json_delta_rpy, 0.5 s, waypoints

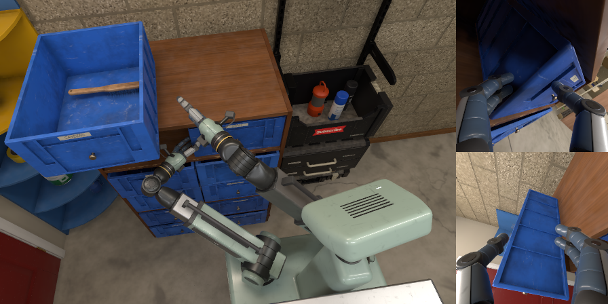R 409 347 1374, 85 52 0, 18 -30 -94, 76, tips 0 -48 146, 12 46 147, -12 46 147. L 477 361 1115, 75 -65 -9, -46 -62 64, 62, tips 0 41 145, 12 -37 146, -12 -40 146. Camera -186 284 2017, 55 -4 -84, -13 -99 -4

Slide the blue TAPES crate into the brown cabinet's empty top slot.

{"right": {"position": {"x": -0.7, "y": 0.6, "z": 0.1}, "thumb": {"thumb_x": 0.0, "thumb_y": -0.3, "thumb_z": -0.2}, "index": {"index_x": 0.0, "index_y": 0.1, "index_z": -0.4}, "middle": {"middle_x": 0.0, "middle_y": -0.3, "middle_z": 0.0}}, "left": {"position": {"x": -90.2, "y": 65.1, "z": -47.1}, "rotation": {"roll": -7.3, "pitch": 3.2, "yaw": 4.1}, "grip": 0.52, "thumb": {"thumb_x": 0.0, "thumb_y": 1.0, "thumb_z": 0.0}, "index": {"index_x": 0.0, "index_y": -4.0, "index_z": 0.0}, "middle": {"middle_x": 0.0, "middle_y": -1.0, "middle_z": 0.0}}}
